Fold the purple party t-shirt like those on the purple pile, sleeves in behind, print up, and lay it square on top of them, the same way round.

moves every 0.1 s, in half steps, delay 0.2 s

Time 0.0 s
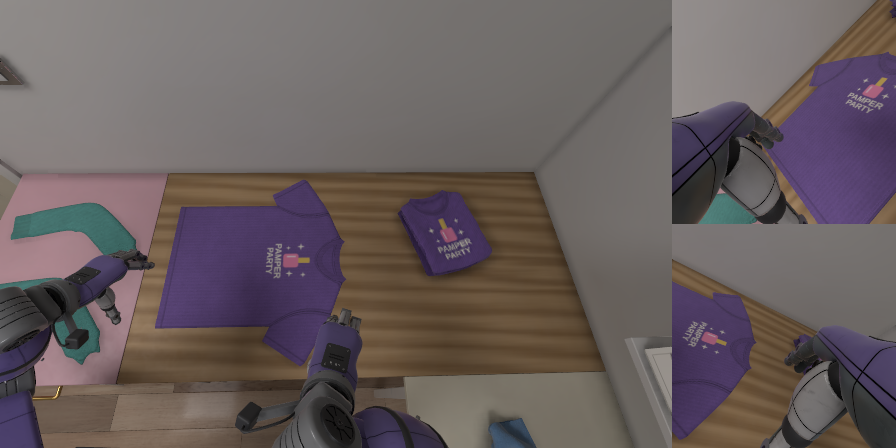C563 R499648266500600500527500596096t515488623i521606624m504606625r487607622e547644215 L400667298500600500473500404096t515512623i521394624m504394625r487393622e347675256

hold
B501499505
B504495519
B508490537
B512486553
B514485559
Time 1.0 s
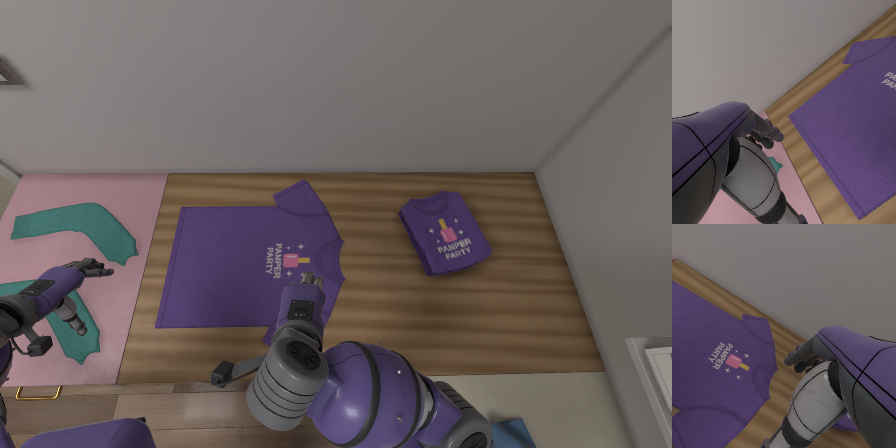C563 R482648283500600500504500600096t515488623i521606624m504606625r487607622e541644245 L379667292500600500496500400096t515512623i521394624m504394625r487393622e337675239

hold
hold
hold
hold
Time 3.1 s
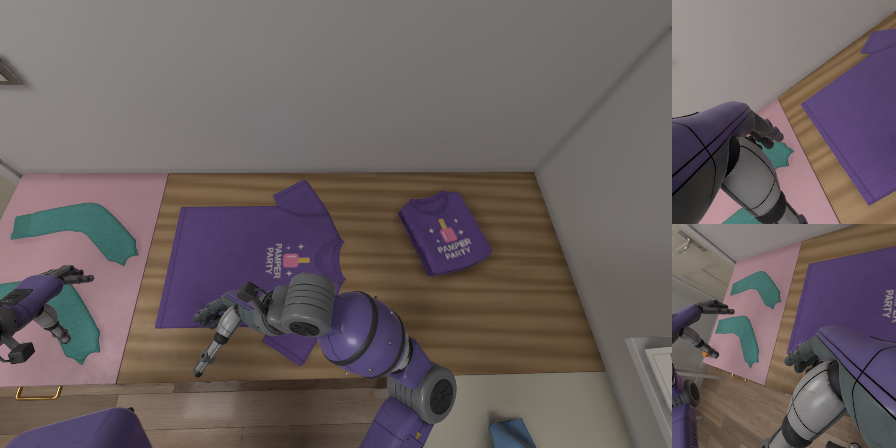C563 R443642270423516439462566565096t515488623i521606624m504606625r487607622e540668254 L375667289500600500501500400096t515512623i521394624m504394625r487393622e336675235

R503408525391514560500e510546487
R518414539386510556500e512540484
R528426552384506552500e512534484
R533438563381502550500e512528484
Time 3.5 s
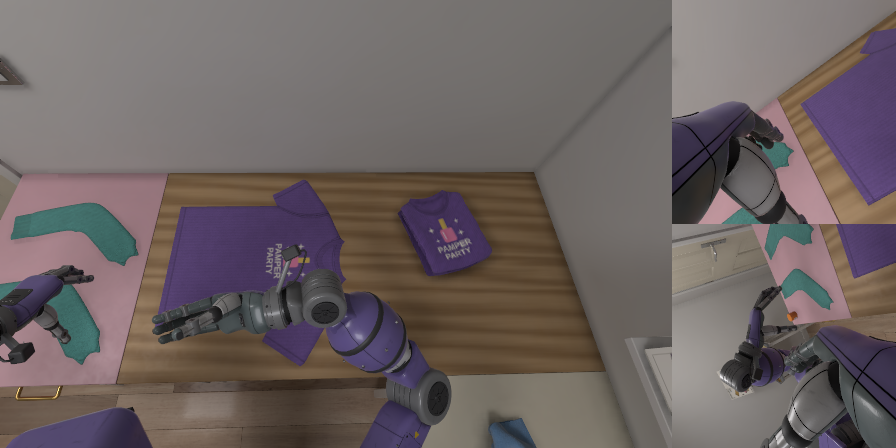C563 R443619276428438468432573511096t515488623i521606624m504606625r487607622e542677252 L375667289500600500501500400096t515512623i521394624m504394625r487393622e336675235

R536456568381496547500
R538474575378492547500
R540492579381490550500
R539508580385490551500
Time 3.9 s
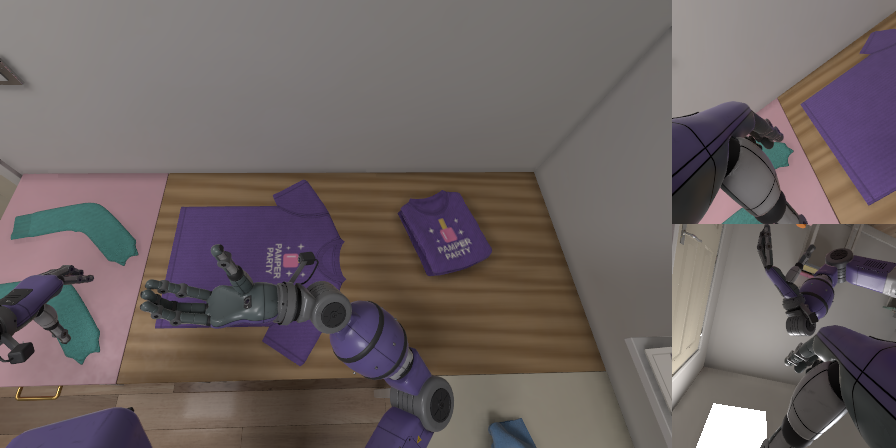C563 R452608293456418537413529460096t515488623i521606624m504606625r487607622e544682249 L375667289500600500501500400096t515512623i521394624m504394625r487393622e336675235

R542522580393494551500
R542534580400498552500
R543542576407504549500
R541550572413510544500
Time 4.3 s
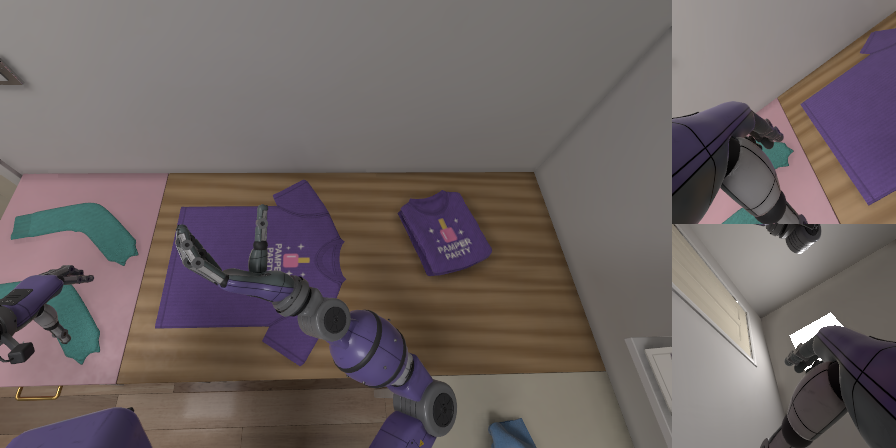C563 R462614313479459589418458461096t515488623i521606624m504606625r487607622e545684247 L375667289500600500501500400096t515512623i521394624m504394625r487393622e336675235

R543560566418514541500
R543570556425518536500
R543584548423520532500
R542594537425522528500
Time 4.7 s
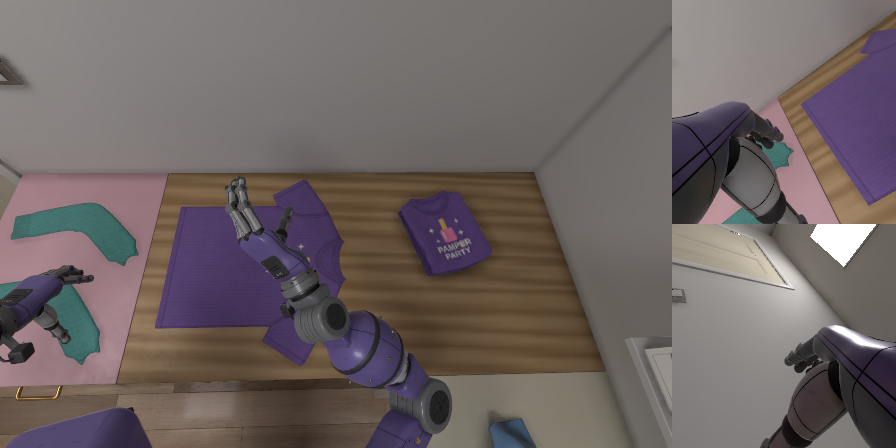C563 R472629327492514599436424506096t515488623i521606624m504606625r487607622e543685248 L375667289500600500501500400096t515512623i521394624m504394625r487393622e336675235

R540600523428524525500
R538604509430524522500
R538606496433524519500
R538604486435524516500
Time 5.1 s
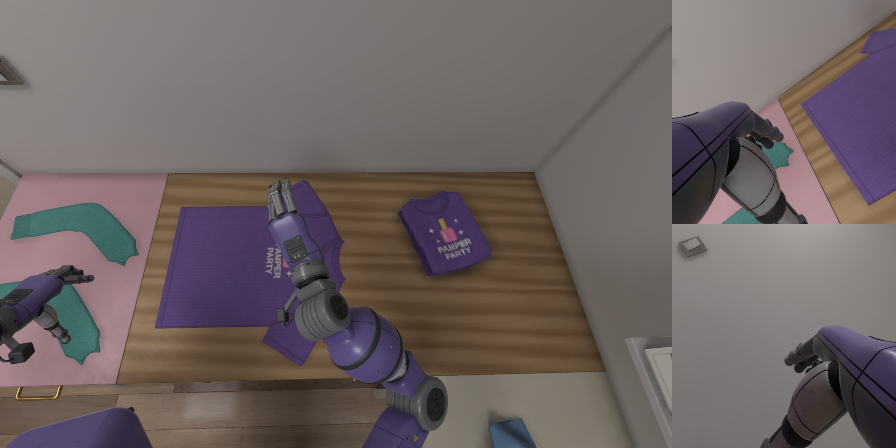C563 R481653332499563578457430557096t515488623i521606624m504606625r487607622e542686249 L375667289500600500501500400096t515512623i521394624m504394625r487393622e336675235

R537598478439524514500
R535590471446524511500
R531580466450522509500
R529570462454522507500
